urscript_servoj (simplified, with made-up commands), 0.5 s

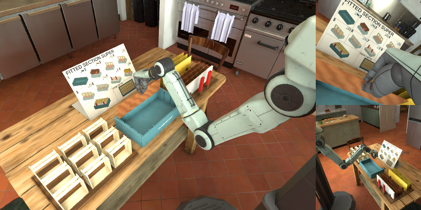R joints -21 21 107 2 -85 1, 647 247 172, 8 7 -99, 93 36 10, 0, tips 20 46 149, 23 64 151, 8 53 82, -14 50 73. Torso joints 617. Base. Camera -170 447 871, 68 -25 -69, -32 -95 2
servoj([-0.3642, 0.3663, 1.8734, 0.0331, -1.4911, 0.0137])
rq_move(255)
set_thumb([0.020, 0.046, 0.149])
set_index([0.023, 0.064, 0.151])
set_middle([0.008, 0.053, 0.082])
set_ring([-0.014, 0.050, 0.073])
set_torso([0.617])
set_base([0.000, 0.000, 0.0000])

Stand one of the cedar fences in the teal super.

servoj([-0.3656, 0.4112, 1.8052, 0.0307, -1.4904, 0.0118])
set_thumb([0.020, 0.051, 0.147])
set_index([0.023, 0.058, 0.149])
set_base([0.000, 0.000, -0.0004])
